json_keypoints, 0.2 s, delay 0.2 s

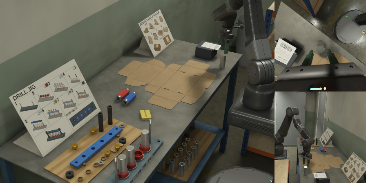R 365 -398 129, 0 0 -100, -64 77 0, 47. Base. Camera -193 1710 1147, 41 -75 -53, -88 -48 0
{"arm": {"points": [364.7, -398.1, 248.5, 386.7, -424.0, 128.6, 343.4, -372.2, 128.5]}, "base": [0.0, 0.0, 0.000]}

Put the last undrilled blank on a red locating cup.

{"arm": {"points": [364.7, -397.7, 231.8, 386.7, -423.6, 111.9, 343.4, -371.8, 111.8]}, "base": [0.0, 0.1, 0.000]}
